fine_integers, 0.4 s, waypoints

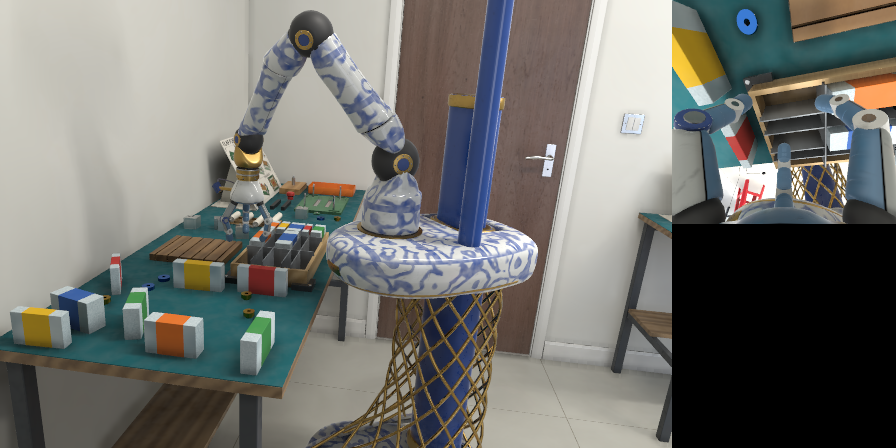R 342 -260 916, 2 0 -100, -97 -25 -2, 79, tips 0 -48 146, 41 24 146, -41 24 146. Base. Camera 731 1012 1342, -44 -85 -28, -89 45 5
34152,-25983,91620,-24743,19108,-296,7939,0,-4830,14645,4098,2407,14634,-4079,2386,14622,0,0,0

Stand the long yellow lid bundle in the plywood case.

44526,-22507,91509,-29345,10843,-150,8020,0,-4811,14631,4067,2420,14648,-4149,2439,14622,3,0,1
